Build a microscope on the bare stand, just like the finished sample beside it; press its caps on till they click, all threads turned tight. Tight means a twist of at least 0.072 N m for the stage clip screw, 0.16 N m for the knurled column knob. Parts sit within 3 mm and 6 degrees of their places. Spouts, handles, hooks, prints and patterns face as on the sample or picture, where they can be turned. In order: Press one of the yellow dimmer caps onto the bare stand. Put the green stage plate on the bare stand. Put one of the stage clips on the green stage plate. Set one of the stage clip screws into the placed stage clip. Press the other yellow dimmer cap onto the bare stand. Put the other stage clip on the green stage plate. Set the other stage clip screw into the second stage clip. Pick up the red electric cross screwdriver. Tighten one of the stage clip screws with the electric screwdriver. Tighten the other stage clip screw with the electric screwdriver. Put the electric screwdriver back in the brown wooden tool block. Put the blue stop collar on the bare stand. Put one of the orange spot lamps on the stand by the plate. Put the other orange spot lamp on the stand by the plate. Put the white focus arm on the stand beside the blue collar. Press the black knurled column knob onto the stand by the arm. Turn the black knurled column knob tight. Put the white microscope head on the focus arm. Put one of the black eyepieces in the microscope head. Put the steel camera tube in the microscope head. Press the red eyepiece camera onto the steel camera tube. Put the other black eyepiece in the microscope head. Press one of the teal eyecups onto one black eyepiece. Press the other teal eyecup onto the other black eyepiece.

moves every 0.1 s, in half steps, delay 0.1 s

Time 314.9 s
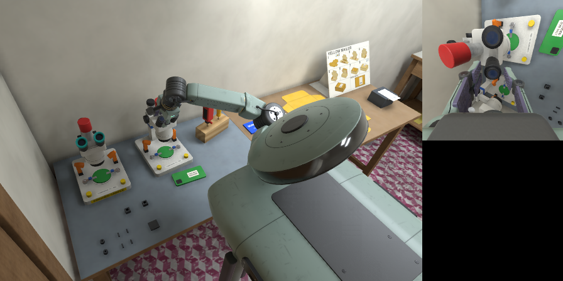C543 R462681474471586542547551428045e565659455

R567462489494502496500
R592486504490504494500
R605512519488506493500
R609528527488506493500
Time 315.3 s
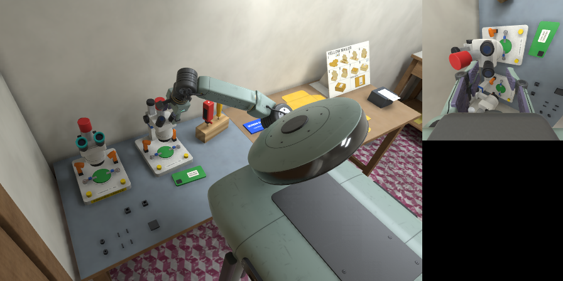C543 R474674472474588540547548426055e572658452

R603540533488506493500
R601544535488506491500
R599546534488504491500e570522463
R599546534488504491500e568518459
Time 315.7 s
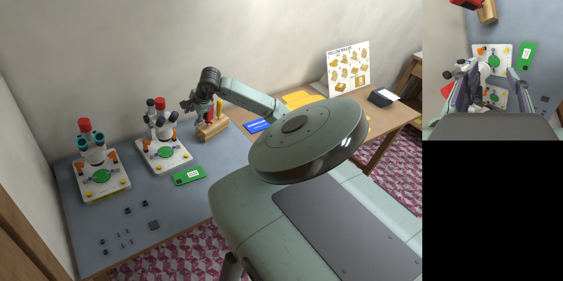C543 R496682479479592534546540421055e588667448

R598548536488506493500e562522461
R596550538488506493500e558512455
R596552538488506493500e552510456
R596550536490506492500
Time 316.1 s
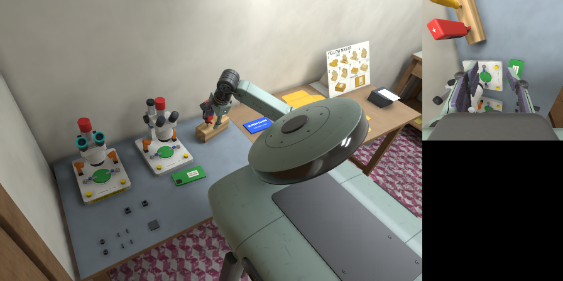C543 R516692486484595526545531416055e601671439

R594554536490506494500
R592552536488506493500e534506463
R592554536488504493500e528498465
R592552536490504494500
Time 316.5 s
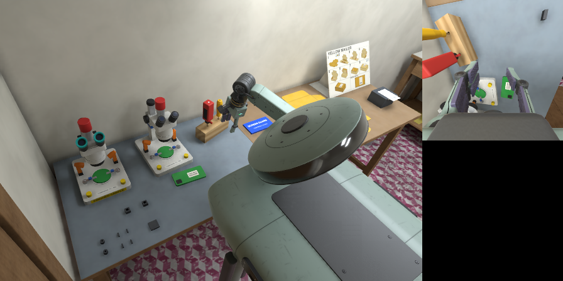C543 R535703494489598519543522412055e610675432

R588556536490506494500
R588558536488506493500
R588562536488506493500
R587564534490504494500
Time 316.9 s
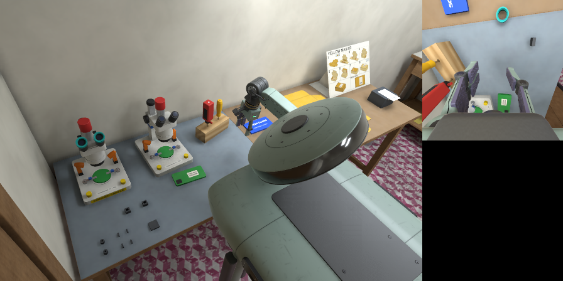C543 R554714502494599511540513409055e614679429

R583568534490504494500
R579570532490504494500
R567576527490504496500
R553578522494504496500
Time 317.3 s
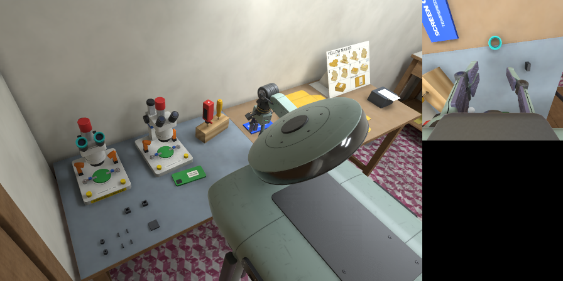C543 R572728509498600503538504408055e615685429

R531566513
R516550507500502498500
R504524502
hold
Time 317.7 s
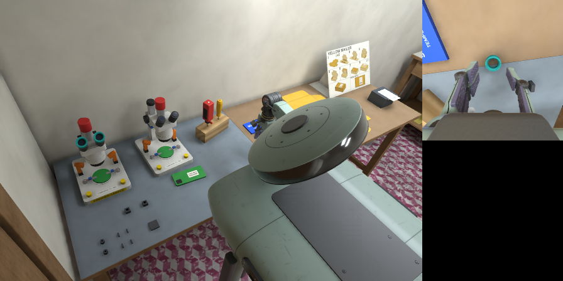C543 R580742512500600500536500407055e615691429

hold
hold
R502512500
R502526498
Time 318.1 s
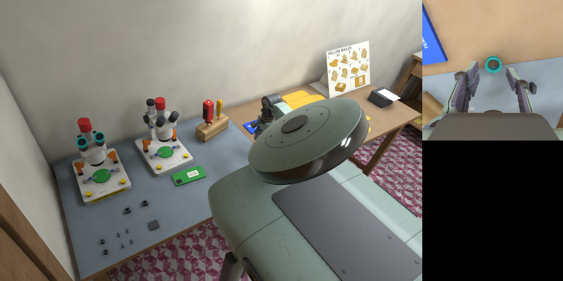C543 R580743512500600500536500407055e615692429

R502534498
R502532498
R500526500
R500520500500500500460
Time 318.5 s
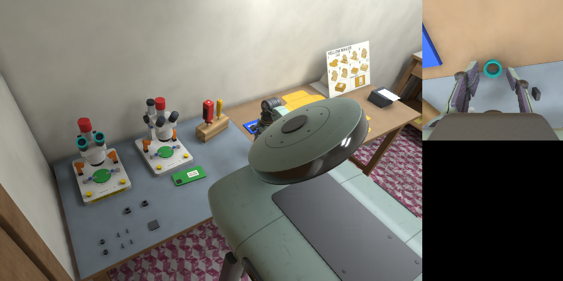C543 R580749512500600500536500407055e616694429

R500512500500500500460
R500506500500500500460
R500502500500500500460
R500500500500500500460
